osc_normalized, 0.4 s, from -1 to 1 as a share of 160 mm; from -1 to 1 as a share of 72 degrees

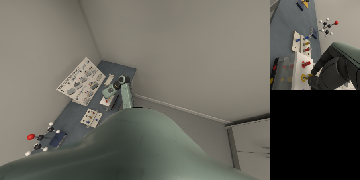R 455 283 1012, 23 39 -89, -72 68 12, 0, tips 21 43 148, 22 67 150, 8 54 76, -13 51 67. Base. Camera 98 6 1749, 52 5 -86, 9 -100 0

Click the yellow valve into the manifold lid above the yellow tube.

[-0.002, 0.000, -0.042, 0.000, 0.000, 0.000, 1.00, 0.000, 0.000, 0.000, 0.000, 0.000, 0.000, 0.000, 0.000, 0.000, 0.000, 0.000, 0.000, 0.000, 0.000, 0.000]
